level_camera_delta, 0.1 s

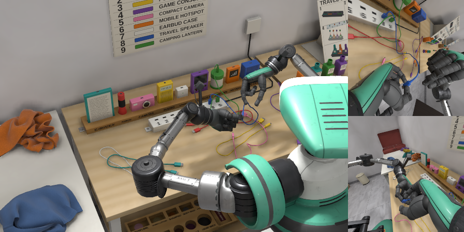R 280 1110 1297, -13 67 -73, -98 0 18, 12, tips 16 28 124, 16 65 125, 6 44 74, -10 40 66, -21 39 59. L 259 1167 1272, 98 1 -18, -12 -73 -67, 2, tips 18 -34 106, 18 -57 108, 6 -45 63, -10 -42 56, -22 -41 51. Base. Camera 1324, 0 67 74, 100 -1 0

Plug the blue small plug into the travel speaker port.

R500500500500500500501t500500500i500500500m500500500r500500499l500500499 L500500500500500500498t501491495i502509495m500500500r500500500l501500501 B503493500
